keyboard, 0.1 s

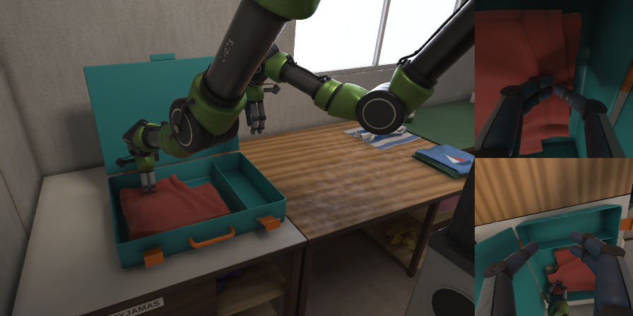R 47 379 957, 0 100 0, 29 0 -96, 47, tips 0 -33 145, 12 32 147, -12 32 147. L -293 562 873, -3 100 6, -29 -7 95, 0, tips 0 7 143, 12 -8 145, -12 -10 145. Base. Camera 620, 0 46 89, 100 1 0

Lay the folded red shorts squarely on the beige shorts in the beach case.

L> r6 z4
